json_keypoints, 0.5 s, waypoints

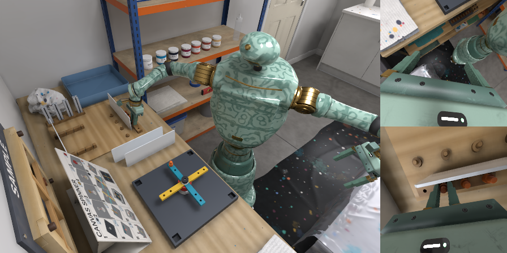R 269 -579 45, 17 -10 -98, -47 -88 1, 19. L 360 411 274, 15 -54 -83, -96 -27 1, 110. Base. Camera 1047 73 934, -68 -26 -68, -40 91 4
{"right": {"points": [248.9, -567.0, 162.2, 278.3, -561.9, 44.4, 259.8, -596.2, 44.7]}, "left": {"points": [343.0, 476.1, 373.4, 297.9, 393.3, 274.7, 423.0, 428.7, 273.5]}, "base": [0.0, 0.0, 0.000]}

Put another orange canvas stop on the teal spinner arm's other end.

{"right": {"points": [262.2, -554.9, 240.7, 290.7, -551.5, 122.9, 274.1, -582.4, 123.2]}, "left": {"points": [342.9, 476.1, 373.5, 297.8, 393.3, 274.8, 422.9, 428.7, 273.6]}, "base": [-0.1, 0.1, 0.000]}
